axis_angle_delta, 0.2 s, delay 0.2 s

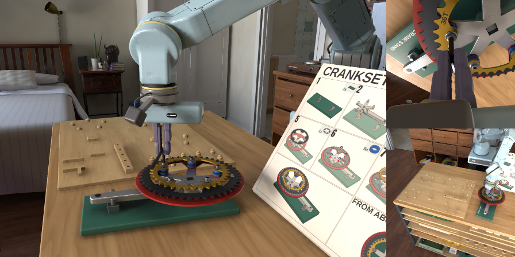R 670 152 944, -2 -1 -100, -88 47 1, 4. Base. Camera 822 714 1156, -34 -89 -29, -93 35 1

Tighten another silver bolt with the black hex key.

position: 0.1 -0.4 0.0; rotation: 0.00 -0.01 -1.00 40.3; gripper: 0.0
base: 0.0 0.0 0.0
